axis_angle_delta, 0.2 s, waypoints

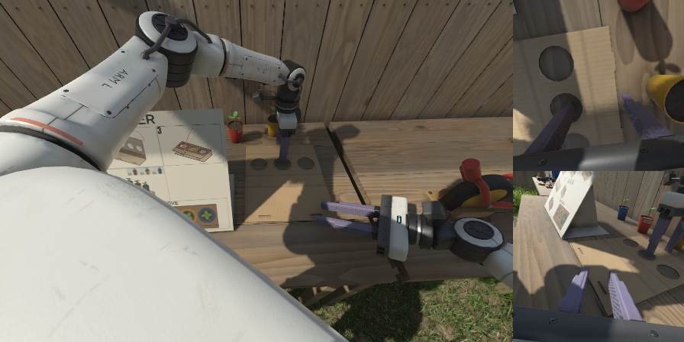R 428 50 865, -15 91 -38, 99 16 0, 36. L 596 276 832, 0 0 -100, 79 61 0, 86. Base. Head 36 49. Camera 133 46 1303, 53 39 -75, 59 -81 0

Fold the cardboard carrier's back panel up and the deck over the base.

left position: 0.0 0.0 0.0; gripper: 6.7
base: 0.0 0.0 0.0
head: -0.1 0.0
